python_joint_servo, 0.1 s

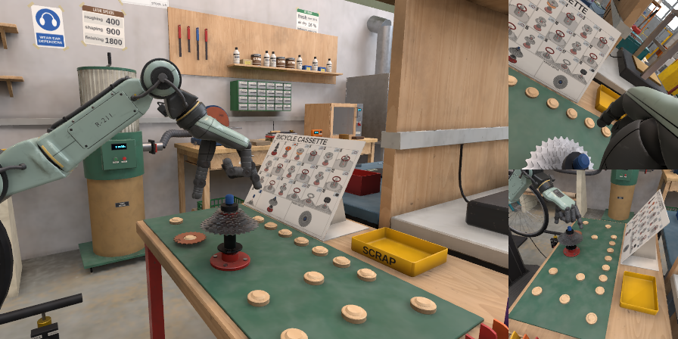R joints -4 6 120 1 -86 -1, 595 58 176, 6 1 -100, 99 9 6, 83, tips 19 -13 147, 20 125 148, 8 52 90, -13 48 79. Torso joints 780. Base. Camera 456 -625 340, 27 95 -18, 96 -28 0
arm.servo_j([-0.067, 0.113, 2.087, 0.019, -1.497, -0.019])
arm.gripper.move(0.083)
arm.move_thumb(0.019, -0.013, 0.147)
arm.move_index(0.020, 0.125, 0.148)
arm.move_middle(0.008, 0.052, 0.090)
arm.move_ring(-0.013, 0.048, 0.079)
torso.move(0.780)
base.move(0.000, 0.000, 0.000)

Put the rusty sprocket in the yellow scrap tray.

arm.servo_j([-0.072, 0.116, 2.100, 0.016, -1.512, -0.016])
arm.gripper.move(0.078)
arm.move_thumb(0.020, -0.011, 0.148)
arm.move_index(0.020, 0.116, 0.150)
